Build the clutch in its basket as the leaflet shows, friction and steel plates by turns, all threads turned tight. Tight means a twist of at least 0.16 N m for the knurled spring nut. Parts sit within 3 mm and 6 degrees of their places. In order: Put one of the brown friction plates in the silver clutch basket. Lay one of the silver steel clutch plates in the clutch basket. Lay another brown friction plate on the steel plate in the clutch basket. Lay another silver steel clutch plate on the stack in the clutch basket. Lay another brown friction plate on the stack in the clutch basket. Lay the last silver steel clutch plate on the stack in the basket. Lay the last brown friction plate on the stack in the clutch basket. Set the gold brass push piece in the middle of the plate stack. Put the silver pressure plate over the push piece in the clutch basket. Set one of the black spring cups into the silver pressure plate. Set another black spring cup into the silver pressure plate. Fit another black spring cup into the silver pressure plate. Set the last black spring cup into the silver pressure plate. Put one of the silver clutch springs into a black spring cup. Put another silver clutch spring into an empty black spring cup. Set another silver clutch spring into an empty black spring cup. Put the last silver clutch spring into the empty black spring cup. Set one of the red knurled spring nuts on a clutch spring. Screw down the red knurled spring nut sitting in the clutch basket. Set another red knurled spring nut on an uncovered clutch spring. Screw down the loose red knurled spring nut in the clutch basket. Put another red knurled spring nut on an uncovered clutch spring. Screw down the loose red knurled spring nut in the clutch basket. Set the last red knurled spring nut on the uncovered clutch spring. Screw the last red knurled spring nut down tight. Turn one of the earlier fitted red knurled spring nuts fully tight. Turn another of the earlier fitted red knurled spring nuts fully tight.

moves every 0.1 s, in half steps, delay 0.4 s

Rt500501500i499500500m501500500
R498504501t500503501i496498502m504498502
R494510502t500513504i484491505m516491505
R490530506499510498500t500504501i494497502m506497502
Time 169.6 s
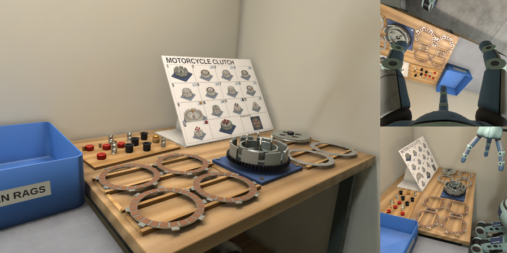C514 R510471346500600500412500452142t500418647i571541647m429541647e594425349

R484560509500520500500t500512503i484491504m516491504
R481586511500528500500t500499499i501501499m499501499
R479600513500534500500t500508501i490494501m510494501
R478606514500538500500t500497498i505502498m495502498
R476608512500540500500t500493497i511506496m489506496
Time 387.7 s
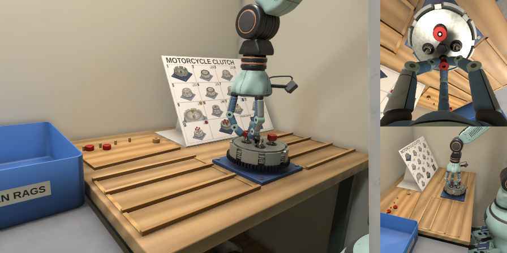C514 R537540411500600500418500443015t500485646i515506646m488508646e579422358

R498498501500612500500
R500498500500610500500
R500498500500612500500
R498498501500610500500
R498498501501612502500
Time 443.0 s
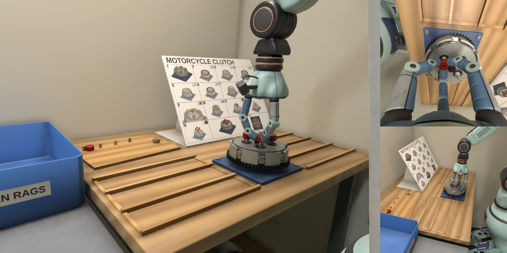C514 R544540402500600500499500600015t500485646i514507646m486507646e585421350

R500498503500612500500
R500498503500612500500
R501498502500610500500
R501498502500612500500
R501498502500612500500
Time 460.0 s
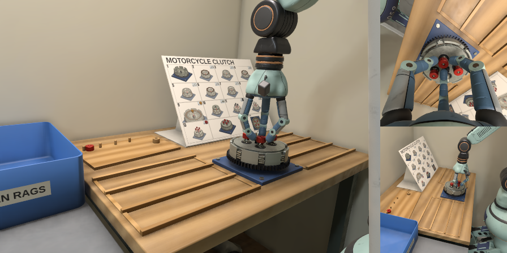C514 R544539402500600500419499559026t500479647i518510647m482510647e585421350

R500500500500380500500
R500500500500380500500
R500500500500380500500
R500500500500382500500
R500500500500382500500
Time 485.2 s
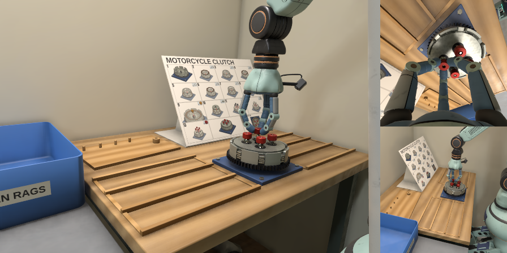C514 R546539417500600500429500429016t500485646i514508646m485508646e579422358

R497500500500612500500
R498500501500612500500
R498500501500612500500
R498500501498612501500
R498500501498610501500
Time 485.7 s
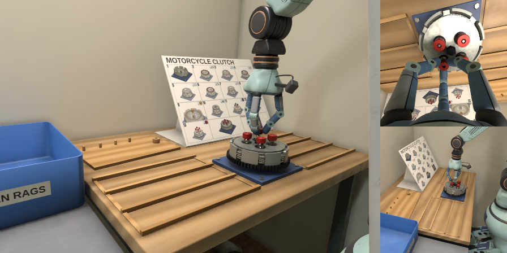C514 R546539417499600500403499526016t500485647i514508646m485508646e579422358

R498500501499612498500
R498500501499614498500
R498500501500612500500
R501500502500610500500
R501500502500612500500
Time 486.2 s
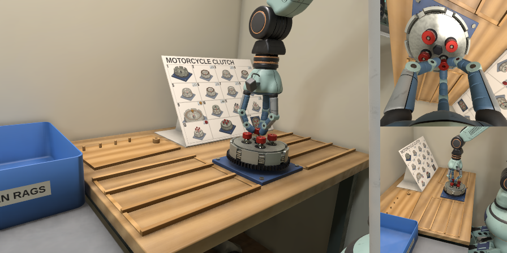C514 R546539417499600500473500596016t500485647i514508646m485508646e579423358

R500500500500612500500
R500500500500612500500
R500500500500612500500
R500500500499614498500
R500500500499612498500
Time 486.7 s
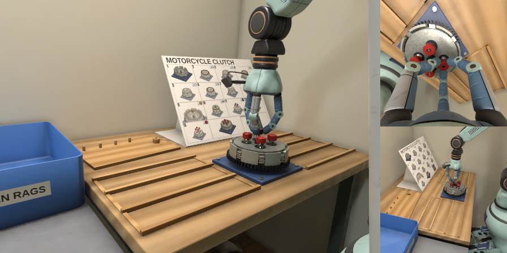C514 R545539417499600500569500572016t500485647i514508646m485508646e579423358

R500500500500612500500
R500500500500612500500
R502500499500604500500
R500500500500566500500
Rt499508496m513494494
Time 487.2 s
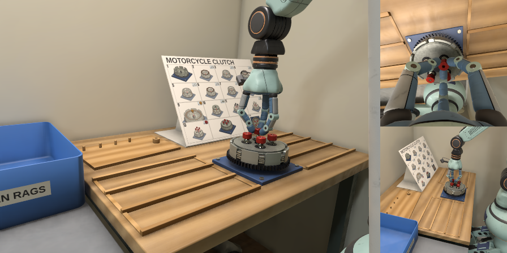C514 R545539417500600500599500487016t500485647i514508646m485508646e579423359

R500500500500504500500
Rt499505498i494496497m509496496
Rt499505498
Rt499504499i495497498m507497497
R500500500500494500500t500502499i498499499m502499499
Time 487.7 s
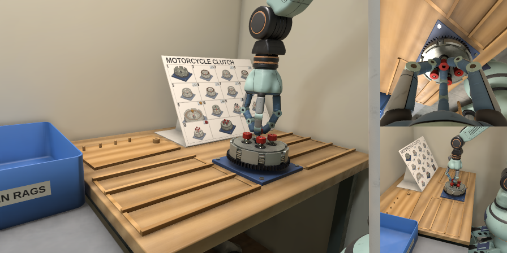C514 R546539417499600500567501425016t500485646i514508646m486508646e579422358

R500500500500482500500t500499500i500501500m499500500
R500498500500442500500t500497500i502502500m497501500
R500496500500402500500t500496500i504502500m496502500
R500496500500384500500
R500498500500380500500t500497500i502501500m498501500
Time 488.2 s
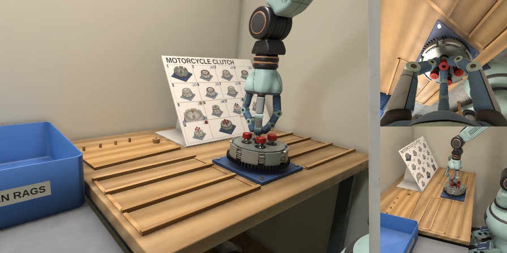C514 R546539417499600500569501428018t500484647i515508647m485509647e579422358

R500500500501380502500
R500500500501382502500
R500500500500380500500
R500500500500380500500
R500500500501380502500
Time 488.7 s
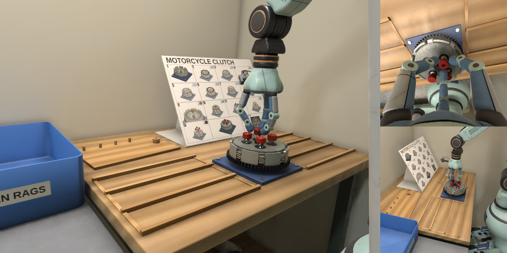C514 R546538417500600500599500512026t500479647i519510647m481511647e579422358

R500500500501382502500
R500500500500380500500
R500502500500382500500
R500502500500382500500
R500500500500380500500
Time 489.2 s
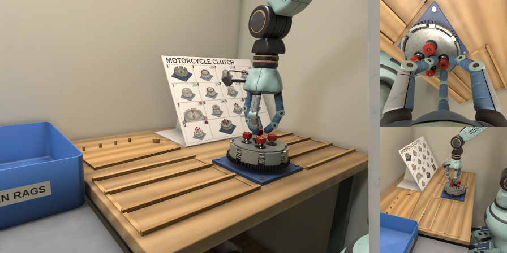C514 R546538417499600500543500590027t500479647i519511647m481511647e579422358

R500500500501380502500
R500500500501382502500
R500500500500380500500
R500500500502380499500
R500500500501380502500
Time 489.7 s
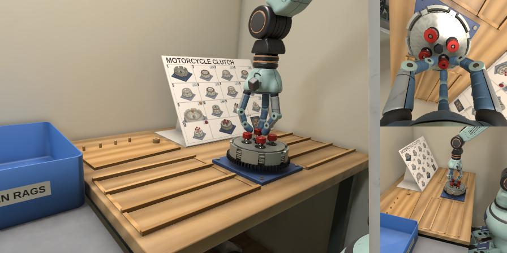C514 R546539417500600500430500572027t500479647i519511647m481511647e579422358

R500500500501380502500
R500500500500380500500
R500500500502382499500
R500500500500382500500
R500500500500380500500
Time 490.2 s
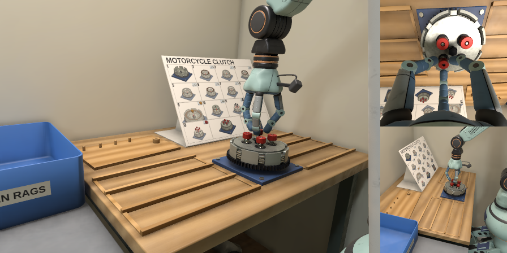C514 R546539417499600500405499469027t500479647i519511647m481511647e579422358

R500504500501380502500
R500506500501388502500
R500504500500430500500
R500502500500474500500
hold
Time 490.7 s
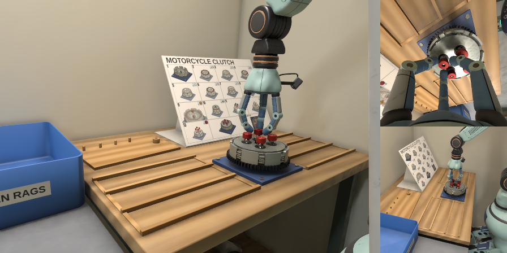C514 R546539417500600500486500401027t500479647i519511647m481511647e579423358

hold
R500500500500506500500t500506500i495497500m504498501
R500500500500518500500m504498501
R500500500500554500500t500506500i495497500m505498500
R500500500500590500500t500502499i499499499m506497499
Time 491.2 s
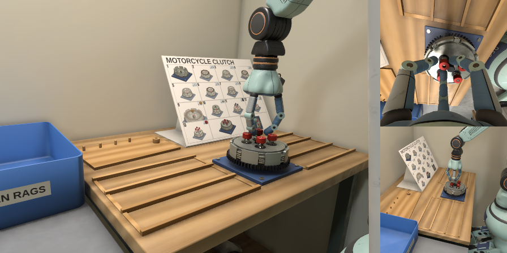C514 R546540417499600500528500404026t500479647i519511647m481510646e578423359

R500500500499608498500t500501499i499500499m504498499
R499500498499612498500t500509496i488496495m510493495
R500500500500612500500t500516493i479491489m518488489
R500500500500610500500t500521489i473487483m523485483
R500500500500612500500m523485483
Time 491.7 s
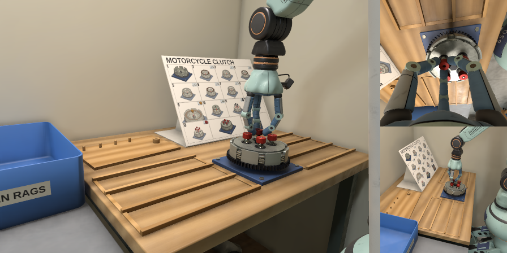C514 R546539417499600500480500402018t500483647i516507647m486509648e578423359

R497500500499612498500
R497500500500612500500i474489484
R498500501500612500500
R498498501498610501500
R498500501498612501500
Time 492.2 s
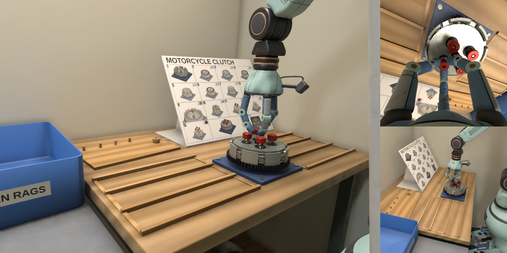C514 R546540417500600500406500467015t500485647i515506646m487508647e578423359

R498500501500612500500
R498498501500612500500
R498500501500612500500
R498500501500612500500
R498498501500610500500
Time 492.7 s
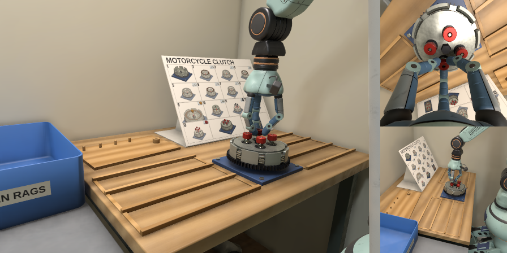C514 R546540417499600500423500564014t500485647i515506646m487508647e578423359

R498500501500612500500i475490484m523484483
R498500501500612500500
R500498500498612501500
R501500502498612501500
R501500502500612500500
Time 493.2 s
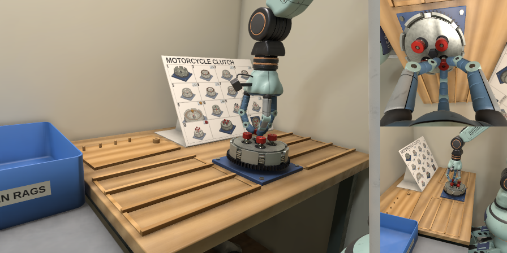C514 R546540417500600500516500599014t500485647i514506646m487508647e578423359

R500498500499610498500
R500500500499612498500
R500500500500612500500
R500498500502610499500
R500500500500612500500
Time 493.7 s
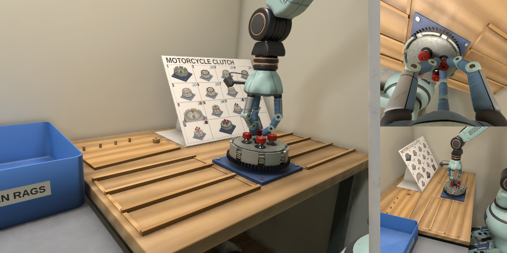C514 R546540417499600500593501536014t500485647i513507646m486507647e578423359

R499500498500604500500
R499498498500564500500
R499498498500524500500
hold
hold
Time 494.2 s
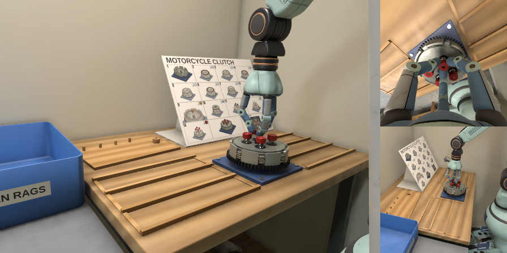C514 R546540417499600500579501439014t500486646i513507646m486507647e578423359

R499500498500494500500t500515493i482491490m519489488
R499498498500480500500t500505498i493497497m507496497
R499496498500440500500t500499500i501500500m499500500
R499494498500402500500t500497500i503501500m497502500
R500496500500384500500t500495499i504502499m496502499
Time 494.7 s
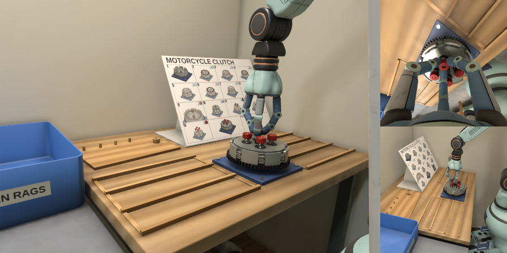C514 R546540417499600500566501425014t500485646i513507646m486507647e578423359

R500498500500380500500t500495499i504503499m496503499
R500500500500380500500i503502500m498502500
R500500500501378502500i501501500
R500500500501380502500
R500500500500380500500
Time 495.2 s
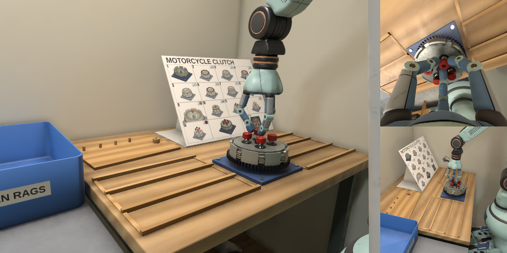C514 R546539417499600500597501477021t500482647i516509647m483509647e579422358

R500500500500380500500
R500500500500382500500
R500500500500380500500
R500500500500380500500
R500500500501380502500
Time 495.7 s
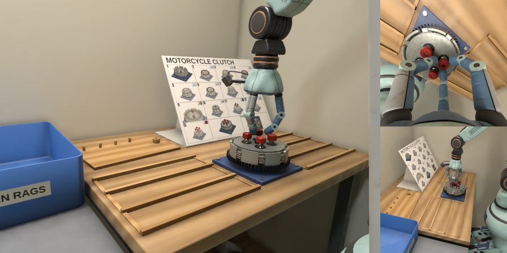C514 R546539417500600500554500584028t500478646i519511646m481511647e579423358

R500500500501380502500
R500500500500380500500
R500500500500382500500
R500500500500382500500
R500500500500380500500
